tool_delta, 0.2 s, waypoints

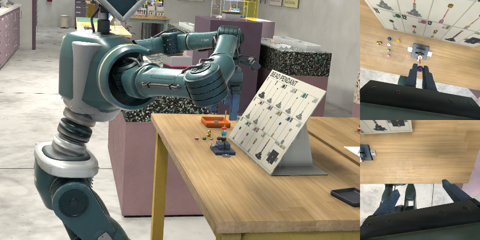R 142 329 1519, 0 100 -1, 40 -1 -92, 110. L 179 354 1808, 0 100 0, 19 0 -98, 15. Base. Camera 1383, 1 23 97, 100 -6 0

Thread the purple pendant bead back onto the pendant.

R500500500 L500500517500500500495 B500500500
